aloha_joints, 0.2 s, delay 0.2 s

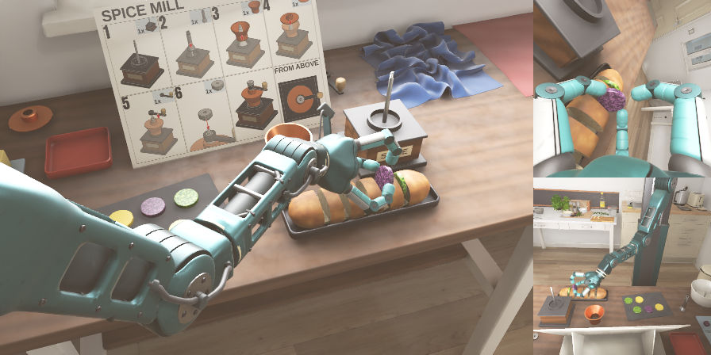R joints 42 22 64 0 -33 83, 464 -475 80, 6 -91 -40, -85 -26 46, 42, tips 0 -33 138, 20 11 133, -27 16 138. Torso joints 707. Base. Camera -111 -169 681, 71 -12 -70, -19 -98 -3
[0.738, 0.382, 1.121, 0.006, -0.578, 1.448, 0.28, 0.000, -0.033, 0.138, 0.020, 0.011, 0.133, -0.027, 0.016, 0.138, 0.707, 0.000, 0.000, 0.000]

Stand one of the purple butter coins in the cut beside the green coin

[0.778, 0.435, 1.106, 0.172, -0.747, 1.392, 0.18, 0.000, -0.026, 0.134, 0.020, 0.011, 0.133, -0.018, 0.009, 0.133, 0.707, 0.000, 0.000, 0.000]
